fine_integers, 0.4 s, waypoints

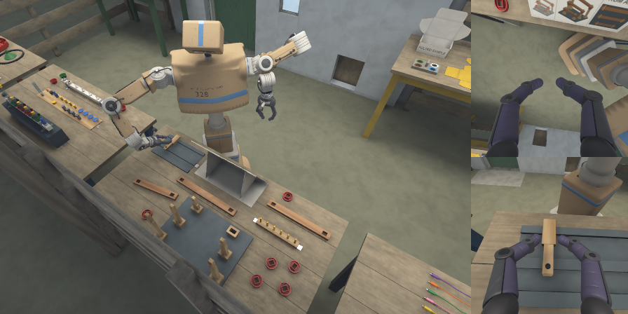R 107 -332 933, -59 56 -58, 68 73 1, 27, tips 0 -22 146, 0 21 146. L 308 261 1203, 2 4 -100, -53 -85 -5, 20, tips 0 19 146, 0 -18 147. Base. Camera 1316 -15 2200, -61 6 -79, 15 99 -4
10690,-33225,93263,-8063,-20722,-4279,2669,0,-2199,14625,0,2130,14647,30780,26062,120332,-29772,8479,-157,2043,0,1873,14575,0,-1830,14680,0,0,0

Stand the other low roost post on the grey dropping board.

10835,-33408,87808,-8157,-20570,-4262,2668,0,-2218,14631,0,2116,14677,30788,26046,120338,-29784,8482,-164,2093,0,1895,14583,0,-1864,14690,-13,0,-4
